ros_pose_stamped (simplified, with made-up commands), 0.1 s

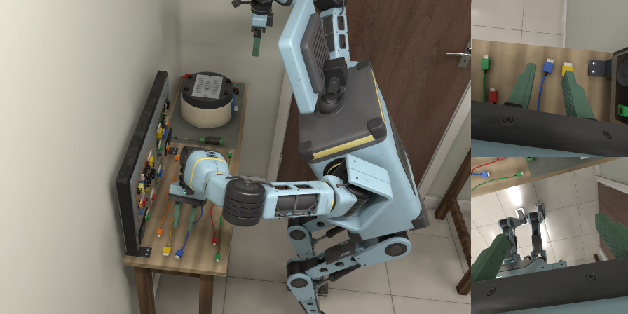R 380 -290 438, 0 0 -100, 0 -100 0, 110. L 538 277 117, 6 56 -82, 99 -12 -1, 34. Base. Camera 372 1161 1248, 2 -73 -68, -99 -9 7
right_pose: {position: {x: 0.3798, y: -0.2900, z: 0.4379}, orientation: {x: 1.000, y: 0.000, z: 0.001, w: 0.000}}
right_gripper: {position: 0.1100}
left_pose: {position: {x: 0.5377, y: 0.2771, z: 0.1173}, orientation: {x: -0.715, y: -0.632, z: -0.221, w: 0.199}}
left_gripper: {position: 0.0345}
base: {forward: 0.0000, left: 0.0000, turn_left: 0.000}

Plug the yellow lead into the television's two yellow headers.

right_pose: {position: {x: 0.3799, y: -0.2900, z: 0.4378}, orientation: {x: 1.000, y: 0.000, z: 0.001, w: 0.000}}
left_pose: {position: {x: 0.5537, y: 0.2872, z: 0.0782}, orientation: {x: -0.688, y: -0.655, z: -0.226, w: 0.216}}
